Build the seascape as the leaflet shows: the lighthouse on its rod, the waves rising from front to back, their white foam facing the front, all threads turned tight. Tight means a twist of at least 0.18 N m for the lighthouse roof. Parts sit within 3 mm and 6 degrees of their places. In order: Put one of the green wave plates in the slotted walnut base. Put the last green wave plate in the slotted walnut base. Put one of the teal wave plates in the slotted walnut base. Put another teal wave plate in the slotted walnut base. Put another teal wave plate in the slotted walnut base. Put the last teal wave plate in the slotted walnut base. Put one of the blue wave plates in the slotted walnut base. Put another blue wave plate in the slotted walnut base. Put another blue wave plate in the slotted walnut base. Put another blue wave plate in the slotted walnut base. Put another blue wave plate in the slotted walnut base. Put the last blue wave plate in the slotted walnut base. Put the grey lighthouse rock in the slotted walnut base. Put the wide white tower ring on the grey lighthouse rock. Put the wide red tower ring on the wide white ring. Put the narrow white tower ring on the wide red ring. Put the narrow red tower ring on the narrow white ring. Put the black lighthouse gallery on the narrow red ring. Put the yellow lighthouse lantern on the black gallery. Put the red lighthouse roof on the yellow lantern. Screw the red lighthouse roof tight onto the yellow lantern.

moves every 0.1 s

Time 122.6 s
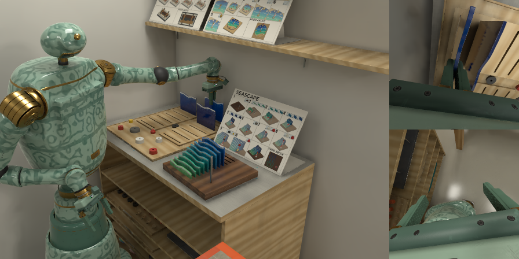C525 R409736540546587482464500407110e311679542 L524673715500600500422500437006e456628694

L497449490
L495451482
L493457475
L492468468e494488510
L491480461e491489512
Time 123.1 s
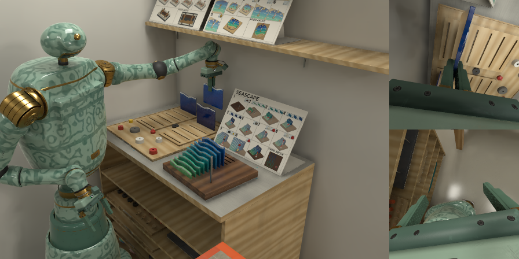C525 R409736540546587482464500407110e311679542 L522651703501600501422501437006e454622697

L489495454e492495510
L489505449499501501500
L489514447
L491519446
L493522447
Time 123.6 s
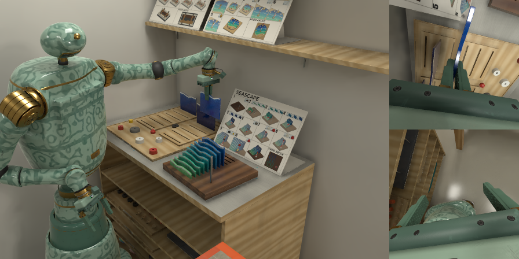C525 R409736540546587482464500407110e312679542 L517656676500600501422501438006e452623700

L495523447
L498522447
L502519447499501500500
L507514447
L511508446
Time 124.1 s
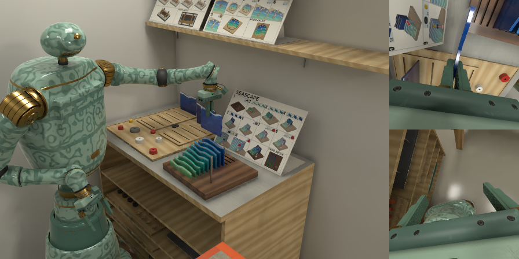C525 R409736540546587482464500407110e312679542 L519666648500600500421500438006e459629688

L511502446e520508458
L509498445e518504457
L506498445500501499500
L503500447
L501505453
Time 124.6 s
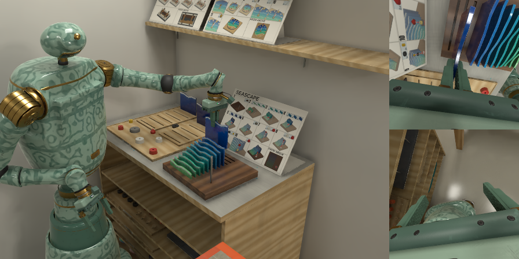C525 R408736540546587482464500407110e312679542 L523667619500600500421500439006e469630666

L500511462
L500516475
L499518487
L499512495
hold
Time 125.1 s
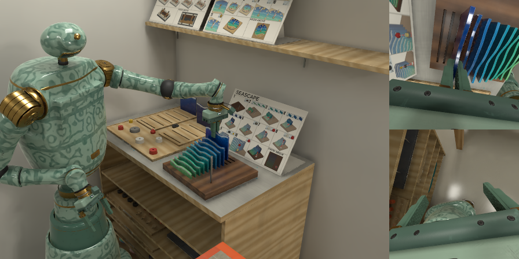C525 R409736540546587482464500407110e311679542 L523674610500600500421500439006e470634656

L500499500
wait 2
L499501501499500499500
L499503501498501499500
L499504501497501499500
L499505501497500498500
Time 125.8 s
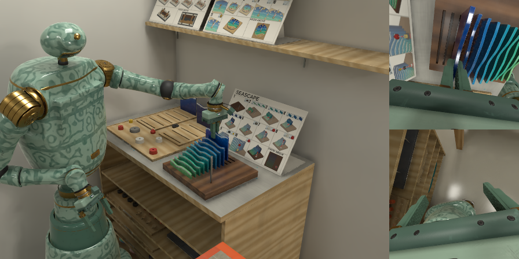C525 R408736540546587482464500407110e311679542 L523676610501600497420500440006e469635658

L499505501
L499505500
L500504500
L500504500
L499504501
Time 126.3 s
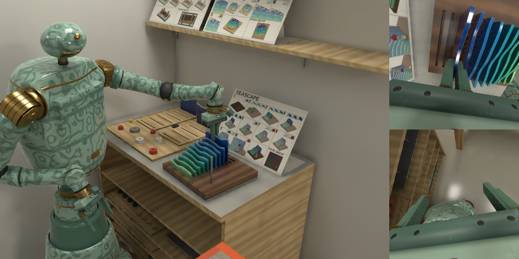C525 R409736540546587482464500407110e311679542 L523678610503600496421500439006e468638659

L498504502
L498504501
L500505500501500501500
L501504498501500502500
L502503498501500503500
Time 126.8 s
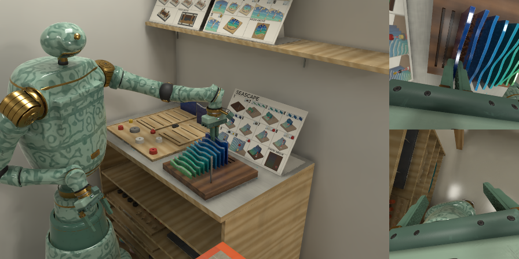C525 R408736540546587482464500407110e311679542 L522681611502600497421499439006e468639658

L502503499500500504500
L502502500499500504500
L501500500499500503500
hold
hold
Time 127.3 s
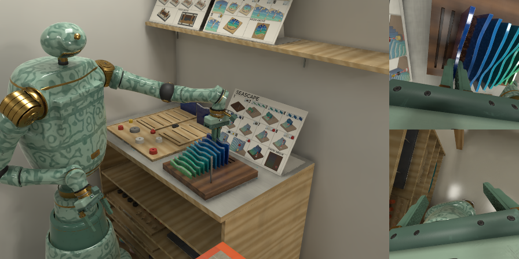C525 R409736540546587482464500407110e312679542 L523682610496600497421495439006e469637655

L500500499500500500510
L500500500500500500504
hold
hold
L499499500
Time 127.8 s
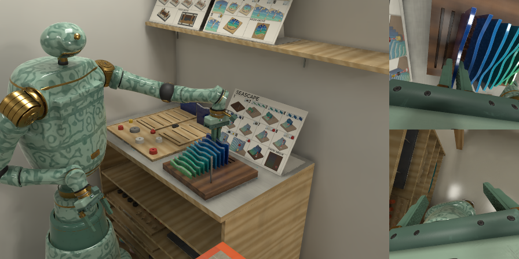C525 R408736540546587482464500407110e311679542 L524682610496600497421495439009e469637655

hold
hold
L500500500
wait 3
L498497499502500498500
L497493498504500495500
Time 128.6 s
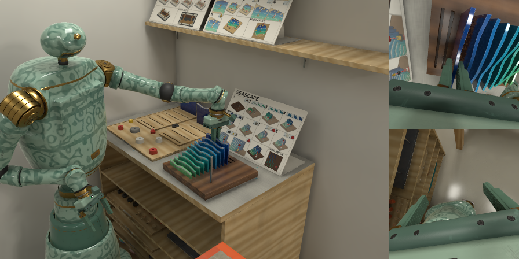C525 R409736540546587482464500407110e311679542 L523682610498600499421498439009e469637655

L497481498
L498470501
L498472509
L496482518
L494489530
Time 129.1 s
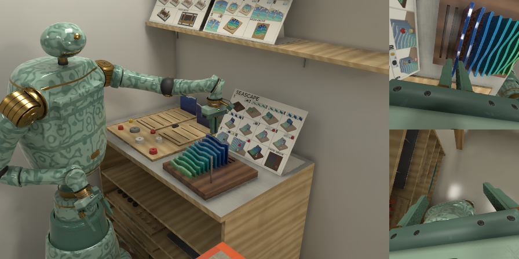C525 R409736540546587482464500407110e311679542 L522670615501600500421501439009e469632660

L493492539e493500534
L491493546e489500539
L490493551e486498542
L490493553
L489495553
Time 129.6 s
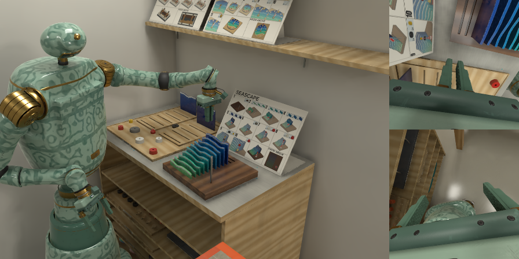C525 R408736540546587482464500407110e311679542 L517667640501600500421501439009e463631681

L490496554500499501500
L490496554
L490496553
L489496553
L490497553
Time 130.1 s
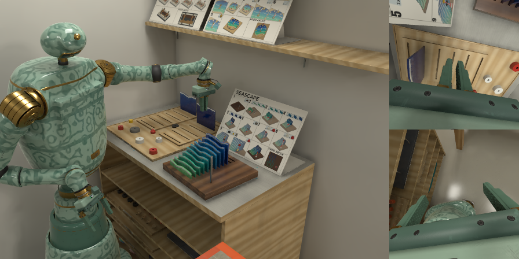C525 R408736540546587482464500407110e311679542 L511665666500600500421500439009e450627701

L490497553500499500500
L490497553
L490497554
L489499553
L488501553
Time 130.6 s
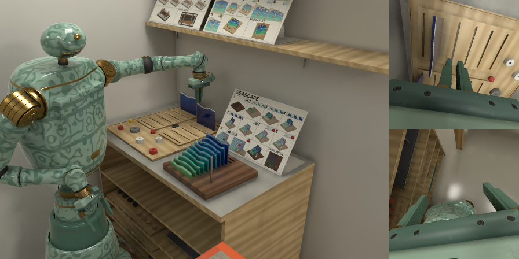C525 R408736540546587482464500407110e311679542 L505664697500600500421500438009e437619713

L487502553500499500500
L486502552
L485501552
L485501552
L486502553501499500500
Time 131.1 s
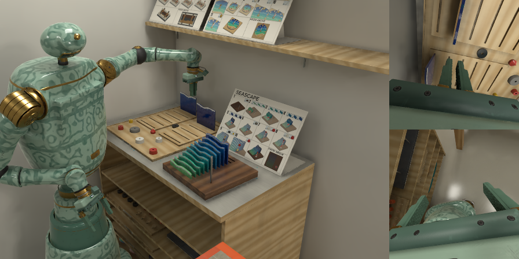C525 R408736540547587482464500407110e311679542 L498665722500600500422500438009e426608719

L486503553
L486504552
L486504551
L488505547
L489507542
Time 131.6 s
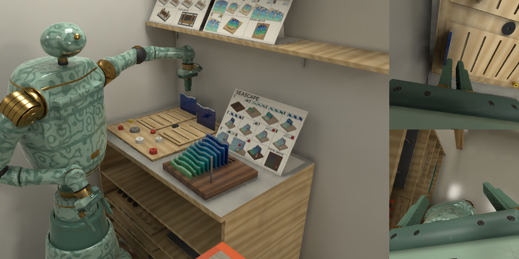C525 R408736540547587482464500407110e311679542 L490667752500600500422500437009e425607719

L492509532
L494510522
L497507510
L499503503
hold
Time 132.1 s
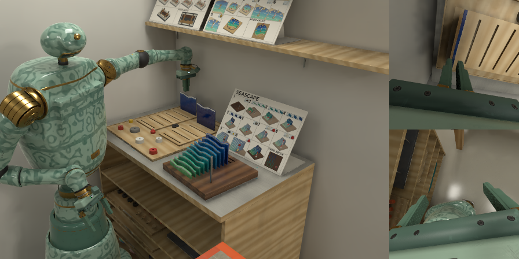C525 R408736540546587482464500407110e311679542 L488670760500600500422500437009e429612718

hold
L501509499500500500513
L501519499
L501524499
L501523500
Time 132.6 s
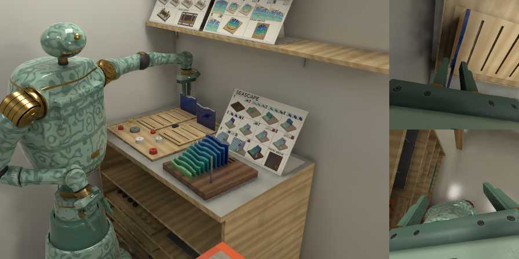C525 R408736540546587482464500407110e311679542 L488677760500600500422500437022e430615717

L501519500
L500516500
L500509500
hold
hold
hold
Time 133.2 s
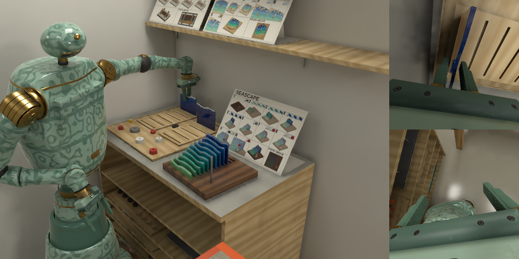C525 R408736540546587482464500407110e311679542 L488684760500600500422500437022e432618716

L499499500500500500478
hold
hold
hold
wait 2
L500493499
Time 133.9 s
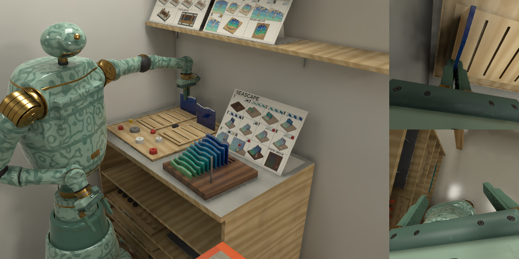C525 R408736540546587482464500407110e311679542 L488684760500600500422500437006e432618716

L500485499
L498478494
L496474487
L493473474500501500500
L490475462499502500500
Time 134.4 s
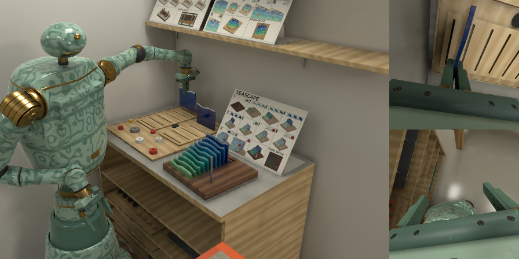C525 R409736540546587482464500407110e311679542 L487672752500600501422501438006e424606720

L490480453499503500500
L492484448499503500500
L497489445499503501500
L502493444499503501500
L508497444499504500500
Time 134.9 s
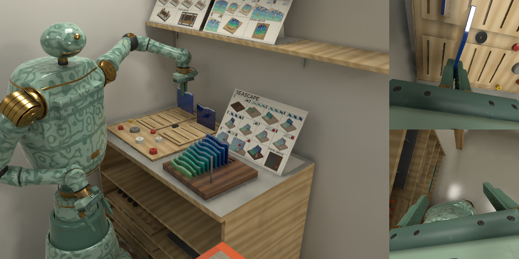C525 R408736540546587482464500407110e312679542 L485666724500600501418500442006e416591720

L511500444499504500500
L514501445499504500500
L515501446499503500500
L516500445499503500500
L515499445499504500500
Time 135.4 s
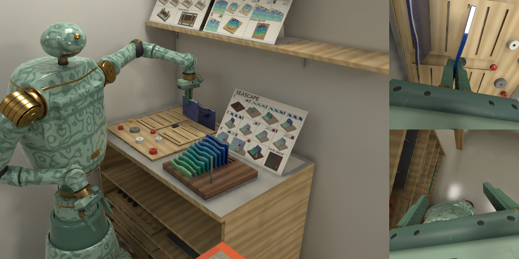C525 R408736540546587482464500407110e311679542 L492666698499600500415500447006e425599719

L512498451
L509497458500502499500e525569486
L508497466
L505497472
L502498484
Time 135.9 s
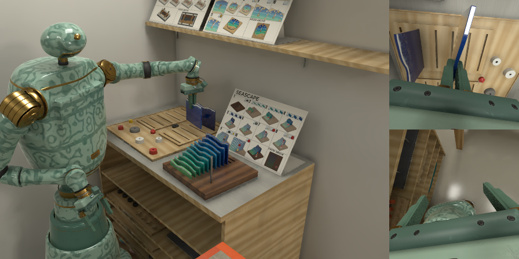C525 R409736540546587482464500407110e311679542 L497666677500600501413500450006e436626713

hold
hold
hold
hold
hold
B501499501
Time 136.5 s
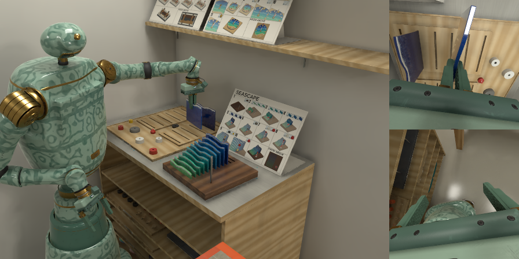C525 R409736540546587482464500407110e311679542 L498666676500600500413500450006e437626712

B505496503
L500499499 B510492507
B516488510
B521484513
B525480516
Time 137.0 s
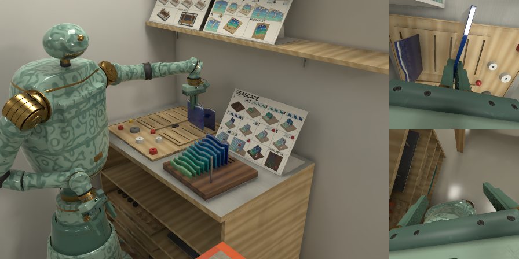C525 R415736533547587484467500405110e317679534 L500666673500600500415500447006e438626707

B529477519
B532475521
B534474522
R500500500 B535473522
B536472523
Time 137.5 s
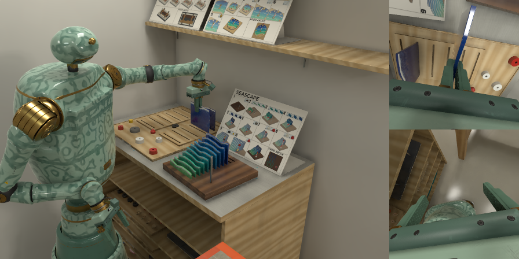C525 R430736520548587487474500403110e334679512 L505666665500600500419500441006e441626694

B536472523
B535474522
B532476520
B529478518
B525480516
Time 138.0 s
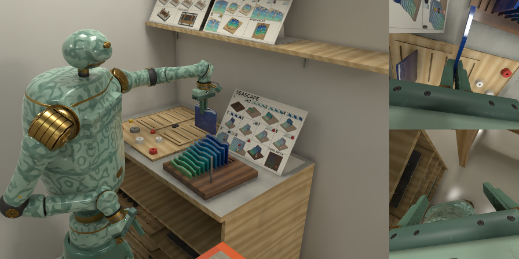C525 R449736506549587491482500402110e352679492 L511666657500600500424500435006e445626682

B520484514
B515488510
B510492507
B505496503
hold
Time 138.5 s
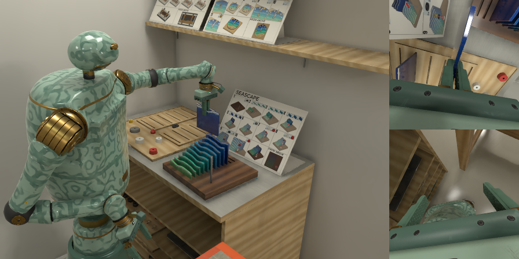C525 R456736502549587493485500401110e361679484 L514666654500600500426500433006e446626676

hold
hold
hold
L503498490
L505497480
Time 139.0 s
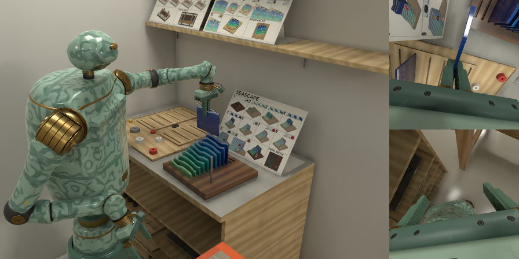C525 R456736502549587492485500401110e360679484 L514665652500600500426500433006e447627676

L508496470500501500500
L510495464500502500500
L512494458500503500500
L514495454499503500500
L516499453499503500500
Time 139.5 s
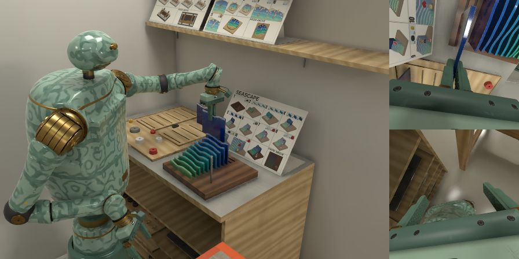C525 R456736502549587492485500401110e360679484 L521663631500600500423500436006e461631668

L516505454500504499500
L514512459500504499500
L511517467
L507519478499501500500
L504518488
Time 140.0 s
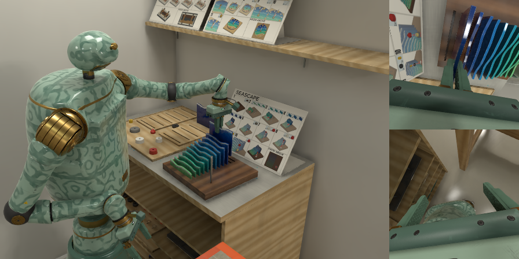C525 R456736502549587492485500401110e360679484 L527670614500600500421500439006e473637656

L501511495
hold
hold
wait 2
L499501500499500499500
L499503501498500498500
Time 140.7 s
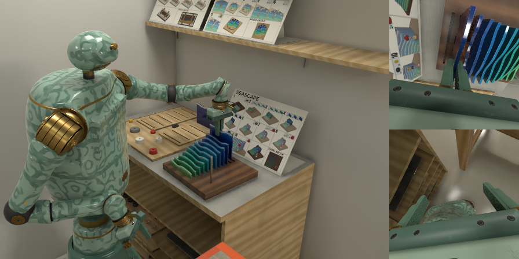C525 R456736502549587492485500401110e360679484 L527673613500600499421500439006e472640655

L499504502498500498500
L499503502498500498500
L499504501
L499505500
L499504499
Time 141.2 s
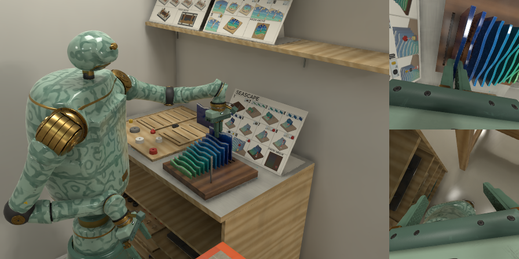C525 R456736502549587492485500401110e360679484 L527676614503600497421500439006e470643656

L499504500
L499504501
L498504502
L499504501
L500505500501500501500
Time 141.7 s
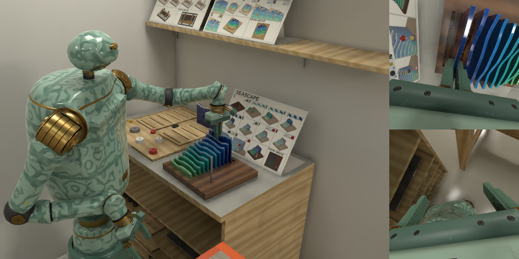C525 R456736502549587492485500401110e360679484 L526679614503600496421500439006e468644656

L501505498502500502500
L502504498502500503500
L503502499500500504500
L503501500499501504500
hold
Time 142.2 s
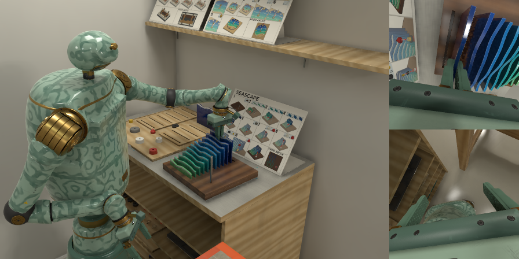C525 R456736502549587492485500401110e360679484 L528681614497600498420496440006e471644654

hold
L500500500500500500500
hold
hold
hold
hold
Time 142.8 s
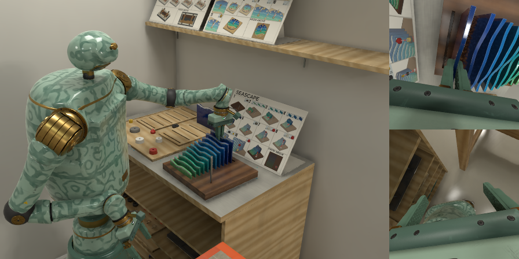C525 R456736502549587492485500401110e360679484 L528681614497600497420495440006e471644653

L500500500500500500510
L500500500500500500504
hold
hold
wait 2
L498497499502500498500
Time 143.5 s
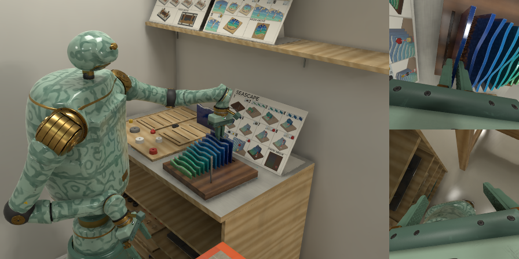C525 R456736502549587492485500401110e360679484 L528681614496600497420495440009e471644653

L496493498504500496500
L497479498
L498467500501500499500
L498469508
L497478518
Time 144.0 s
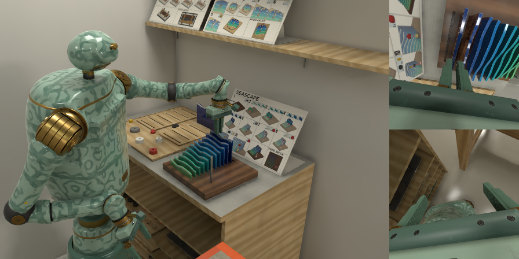C525 R456736502549587492485500401110e360679484 L527671614501600501420501439009e472636657

L496484529e489490515
L495486539e483492519
L494487547500499500500e478490522
L493487552e476488522
L492488554e476488520
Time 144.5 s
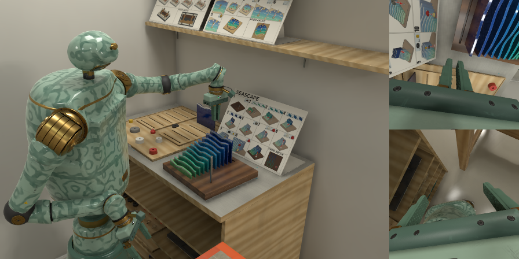C525 R456736502549587493485500401110e360679484 L524662636501600501421501439009e463631667

L492489555
L492490555500499500500
L492490555
L492490554
L492491555
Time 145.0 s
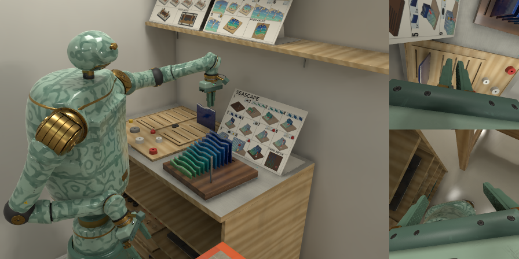C525 R456736502549587493485500401110e360679484 L519657665501600500421500438009e451624675

L491493555500499500500e489494506
L491495554
L491503553
L493512551
L495519546501499501500
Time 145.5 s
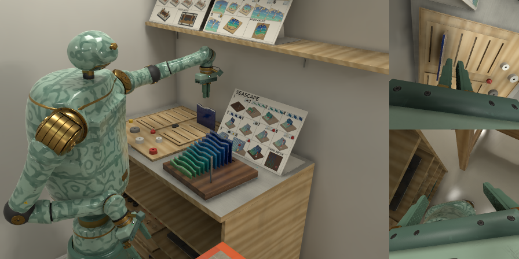C525 R456736502549587493485500401110e360679484 L515657694501600499422500438009e447622677

L497523538
L498525526
L499523515
L500514506
hold
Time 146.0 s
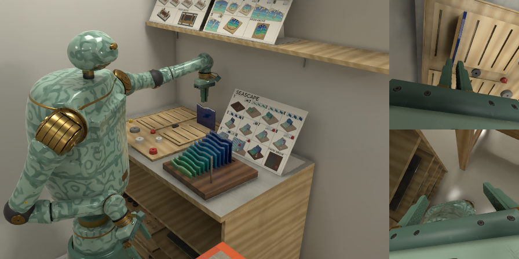C525 R456736502549587492485500401110e360679484 L513668706499600499422499437009e450627675

hold
hold
hold
L499510500500500500513
L499520500
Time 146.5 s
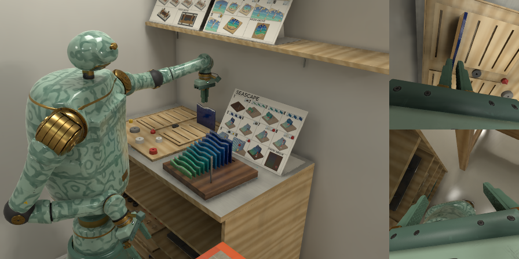C525 R456736502549587493485500401110e360679484 L513669706500600500422500437021e450627675

L500525500
L500525500500499499500
L500522499
L500517500
L500509500
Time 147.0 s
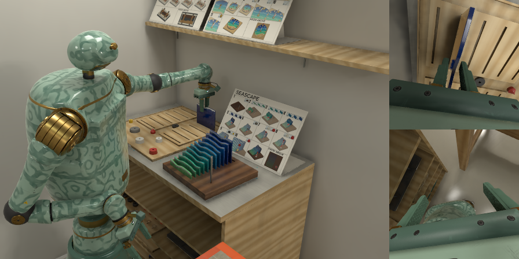C525 R456736502549587492485500401110e360679484 L513681706500600500423500436022e449632674

hold
hold
hold
L500499500500500500478
hold
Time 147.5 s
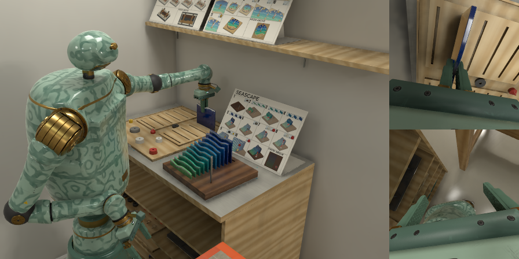C525 R456736502549587492485500401110e360679484 L513682706500600500423500436008e449632674

L500500499
hold
hold
L500500500
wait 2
L500493500
L499485499
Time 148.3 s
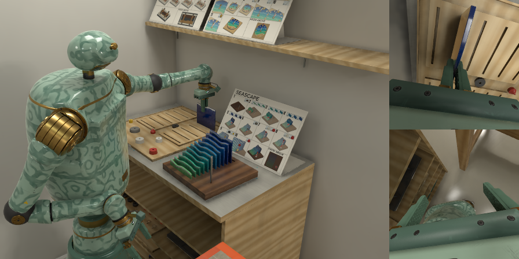C525 R456736502549587492485500401110e360679484 L513681706500600500423500437006e449632674

L498477493
L497471486
L495468474e485483509
L494468463500501500500
L495472454
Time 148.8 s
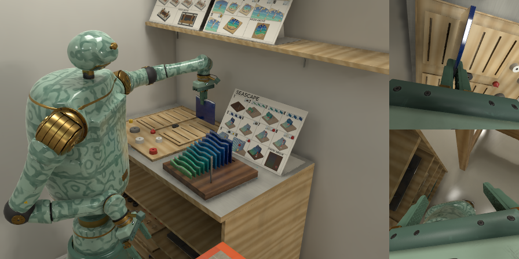C525 R456736502549587492485500401110e360679484 L512666694501600501422501437006e442624678

L498476448
L502481446
L506485445
L511489445499501500500
L515493444
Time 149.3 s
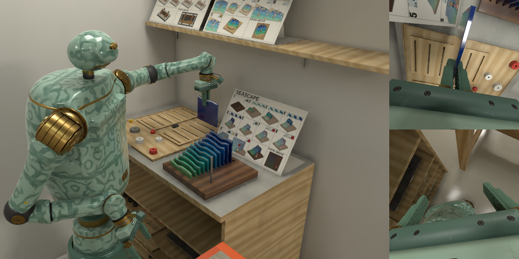C525 R456736502549587492485500401110e360679484 L515658665500600501422501438006e445622678

L518496444499501500500
L518498445
L518501446500501500500
L518504446e531503480
L518508447e531502478
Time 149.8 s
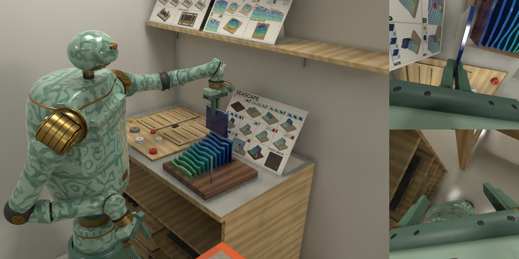C525 R456736502549587492485500401110e360679484 L524659639500600501421500438006e462628668

L517511449499501500500e528508476
L514516454e524515475
L511520462
L507522475
L504521487
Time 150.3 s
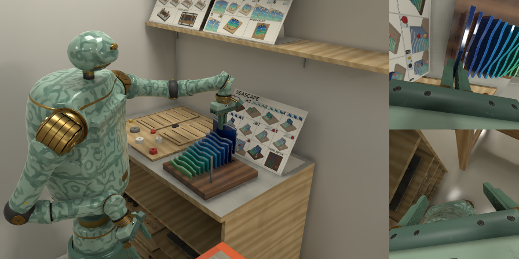C525 R456736502549587492485500401110e360679484 L531668618499600501421500439006e474634656

L501513495
hold
hold
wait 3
L499500501
hold
